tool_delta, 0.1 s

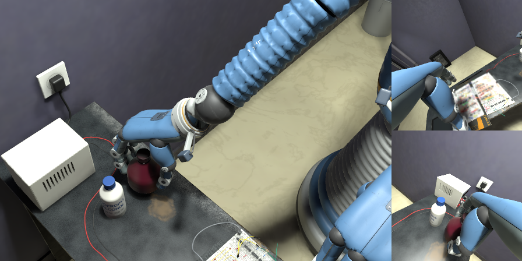R -96 910 572, -9 98 -16, -88 0 48, 79, tips 27 20 198, 37 124 199, 7 126 199, -22 119 194. L 283 702 282, 0 100 0, 69 0 73, 154, tips 26 17 196, 37 -167 199, 7 -168 200, -22 -169 194. Camera 982, 3 79 61, 100 -4 0

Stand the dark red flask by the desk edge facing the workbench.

R504443496500499500485t500512499i500493499m500494499r500500500 L500500500500500500500
